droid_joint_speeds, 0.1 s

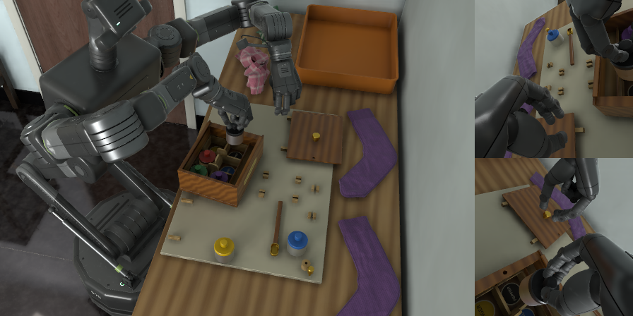R joints 135 6 -98 114 83 -59 76, 364 136 166, 1 -1 -100, 75 66 0, 9, tips 15 35 124, 24 59 125, 6 60 125, -10 43 56, -22 41 51. L joints 86 75 -52 122 98 -75 2, 431 264 163, 0 0 -100, -71 70 0, 16, tips 15 -32 124, 24 -63 125, 6 -62 125, -10 -40 66, -21 -39 59. Torso joints 167. Camera 867 -646 1074, -35 56 -75, 85 53 0

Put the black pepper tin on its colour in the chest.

[0.00, -0.02, 0.01, -0.01, 0.00, -0.01, 0.02, 1.00, 0.000, 0.000, 0.000, 0.000, 0.000, 0.000, 0.000, 0.000, 0.000, 0.000, 0.000, 0.000, 0.000, 0.000, 0.000, 0.00, 0.00, 0.00, 0.00, 0.00, 0.00, 0.00, 0.83, 0.000, 0.000, 0.000, 0.000, 0.000, 0.000, 0.000, 0.000, 0.000, 0.000, 0.000, 0.000, 0.000, 0.000, 0.000, 0.000]
